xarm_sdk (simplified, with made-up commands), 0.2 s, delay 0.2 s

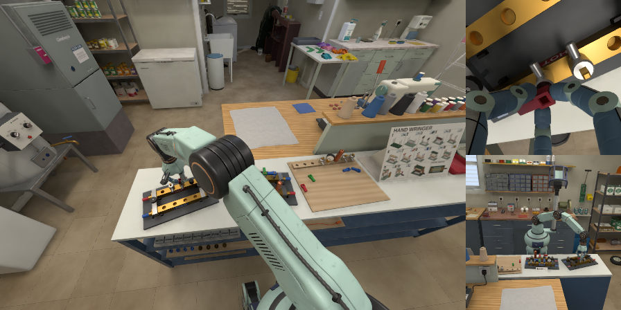R 496 408 92, 1 -2 -100, 69 73 -1, 17, tips 0 -17 146, 14 8 146, -15 8 146. Base. Head -6 47. Camera 51 201 715, 68 -7 -73, -11 -99 0
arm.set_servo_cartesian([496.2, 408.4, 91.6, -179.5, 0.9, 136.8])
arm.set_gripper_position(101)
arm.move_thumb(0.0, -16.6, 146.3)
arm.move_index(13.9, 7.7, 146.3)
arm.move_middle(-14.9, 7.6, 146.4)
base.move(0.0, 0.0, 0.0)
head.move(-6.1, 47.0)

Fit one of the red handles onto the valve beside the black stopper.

arm.set_servo_cartesian([496.2, 408.2, 89.3, -179.4, 0.9, 136.8])
arm.set_gripper_position(142)
arm.move_thumb(0.0, -20.6, 146.2)
arm.move_index(17.3, 9.9, 146.1)
arm.move_middle(-18.7, 9.6, 146.3)
base.move(0.0, 0.1, 0.0)
head.move(-6.2, 47.0)
